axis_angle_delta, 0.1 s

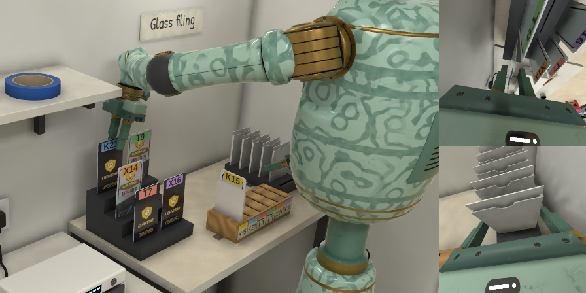R 436 -313 81, 84 4 -54, 5 -100 0, 110. L 557 263 243, -1 26 -96, -100 -5 0, 24. Base. Camera -607 1243 875, 59 -71 -38, -74 -67 10

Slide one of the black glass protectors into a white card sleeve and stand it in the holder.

right position: 0.0 0.0 0.0; rotation: -0.59 0.65 -0.47 0.1
left position: -0.1 0.0 0.0; rotation: -0.20 -0.95 -0.26 0.3
base: 0.0 0.0 0.0
